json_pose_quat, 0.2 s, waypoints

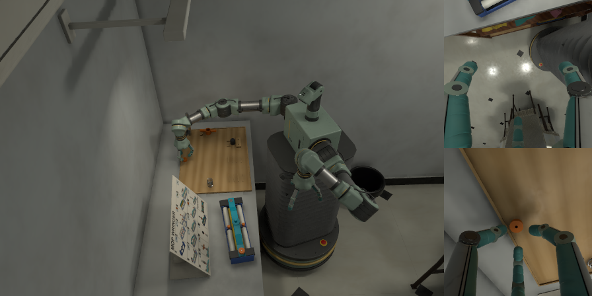R 656 -329 62, 0 0 -100, -34 94 0, 43, tips 0 -30 147, 25 15 146, -25 15 147. L 253 360 329, 0 0 -100, 0 -100 0, 142, tips 0 82 147, 71 -41 147, -71 -41 147. Base. Camera 813 1202 1624, -18 -68 -71, -95 31 -6
{"right": {"position": [0.656, -0.329, 0.062], "rotation": [0.000, 0.172, -0.985, 0.002], "gripper": 0.043, "thumb": [0.000, -0.030, 0.147], "index": [0.025, 0.015, 0.146], "middle": [-0.025, 0.015, 0.147]}, "left": {"position": [0.253, 0.360, 0.329], "rotation": [0.001, 1.000, 0.000, -0.001], "gripper": 0.142, "thumb": [0.000, 0.082, 0.147], "index": [0.071, -0.041, 0.147], "middle": [-0.071, -0.041, 0.147]}, "base": [0.000, 0.000, 0.000]}

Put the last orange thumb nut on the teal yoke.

{"right": {"position": [0.655, -0.334, 0.039], "rotation": [-0.001, 0.278, -0.961, -0.004], "gripper": 0.044, "index": [0.027, 0.016, 0.147], "middle": [-0.025, 0.016, 0.146]}}
